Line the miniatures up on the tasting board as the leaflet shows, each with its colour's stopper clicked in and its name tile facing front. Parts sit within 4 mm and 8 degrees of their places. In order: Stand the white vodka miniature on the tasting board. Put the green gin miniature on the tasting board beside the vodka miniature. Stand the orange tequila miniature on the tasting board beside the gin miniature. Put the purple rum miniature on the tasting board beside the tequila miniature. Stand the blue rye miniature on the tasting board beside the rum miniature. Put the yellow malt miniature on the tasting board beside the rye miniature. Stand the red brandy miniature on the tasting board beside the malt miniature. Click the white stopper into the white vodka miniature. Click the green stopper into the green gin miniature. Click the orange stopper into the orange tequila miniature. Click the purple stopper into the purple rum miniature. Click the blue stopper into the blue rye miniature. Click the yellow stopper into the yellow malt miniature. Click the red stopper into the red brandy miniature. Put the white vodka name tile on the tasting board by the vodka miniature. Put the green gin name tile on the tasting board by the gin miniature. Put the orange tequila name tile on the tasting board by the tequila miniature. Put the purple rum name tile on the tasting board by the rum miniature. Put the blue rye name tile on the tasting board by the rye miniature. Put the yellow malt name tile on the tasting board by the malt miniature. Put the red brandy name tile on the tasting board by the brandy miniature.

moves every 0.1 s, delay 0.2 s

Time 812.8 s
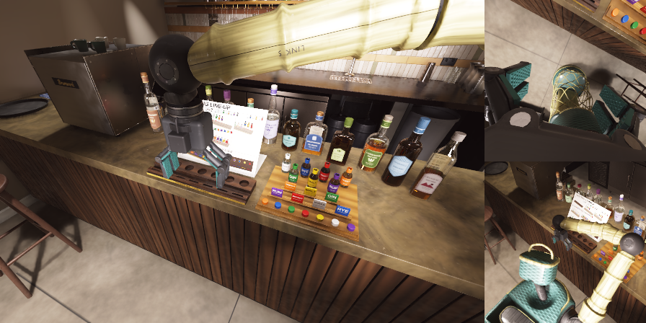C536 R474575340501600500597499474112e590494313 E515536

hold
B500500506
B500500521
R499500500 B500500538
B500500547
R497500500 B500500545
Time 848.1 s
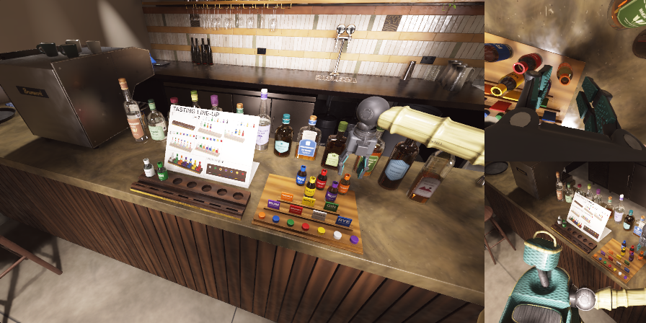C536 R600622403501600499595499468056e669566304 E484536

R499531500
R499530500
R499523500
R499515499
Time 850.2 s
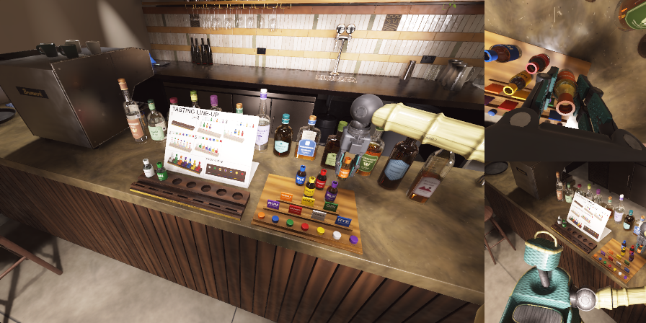C536 R591614404501600499595499468035e664560309 E484536

R442490503
R442497504
R443504503
R444507504
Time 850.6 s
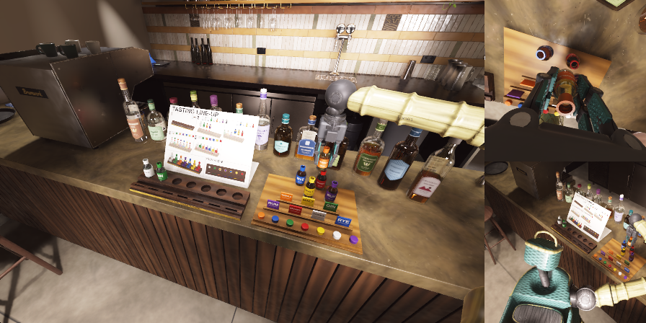C536 R565608406502600499595498468035e655550323 E484536

R445508505
R444508505
R442507503e464489531
R441506503
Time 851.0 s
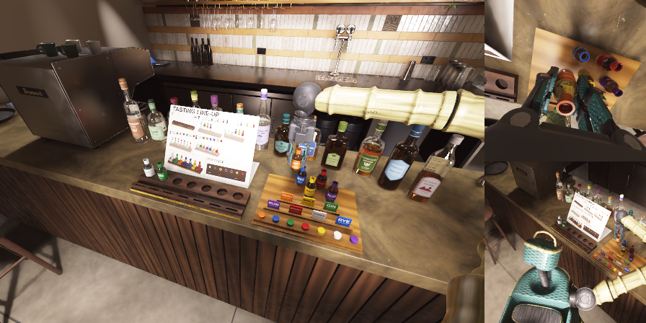C536 R544611407502600498595498468035e640541337 E484536

R442506504
R444507504
R443507504
R443507504
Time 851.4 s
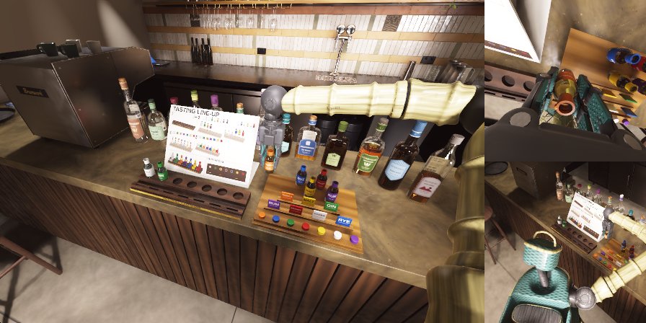C536 R520614409502600498595498468035e622537350 E484536

R442506504
R443507504
R443507505
R443507505
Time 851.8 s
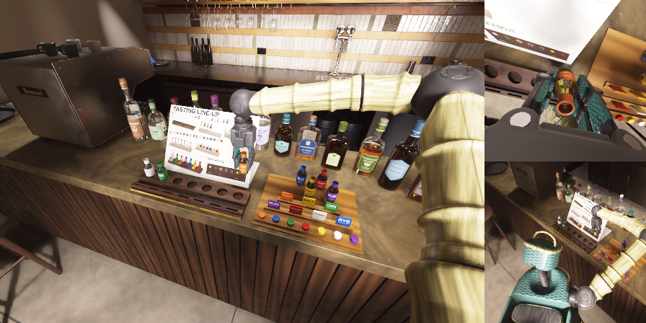C536 R495617410502600499595498468035e601534361 E484536

R443506505
R443507504
R443507504
R443507505
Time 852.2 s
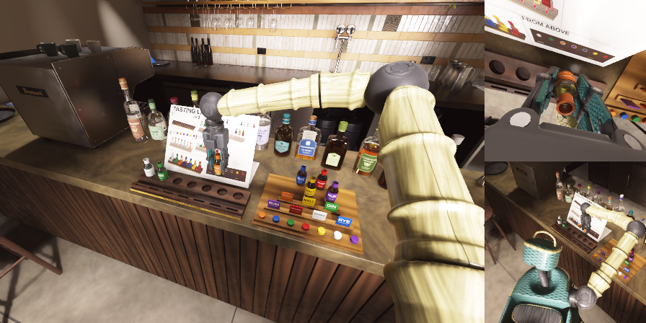C536 R471621412502600498595498468035e578534368 E484536

R443507505
R445506505
R450506504
R457506504
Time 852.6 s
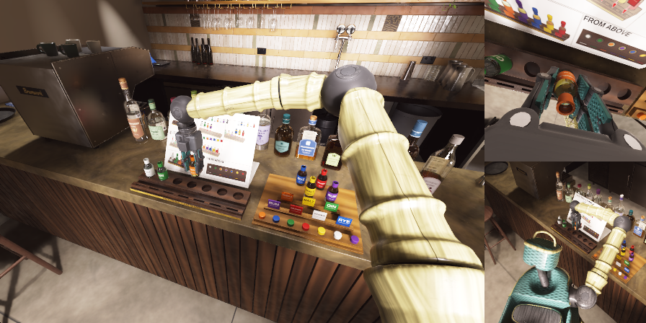C536 R444624414502600498595498468035e555538372 E484536

R468509504
R480511503
R491511502
R498509501
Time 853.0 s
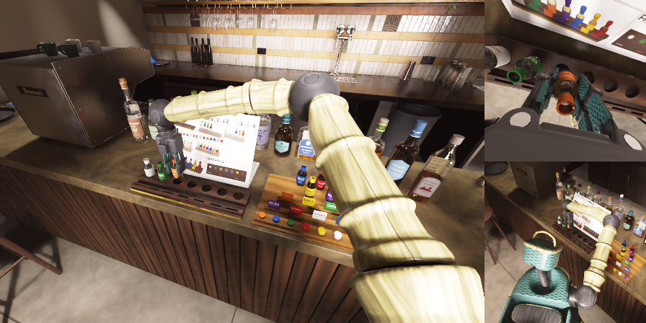C536 R432628415502600499595498468035e541542373 E484536

hold
hold
R500499500
hold
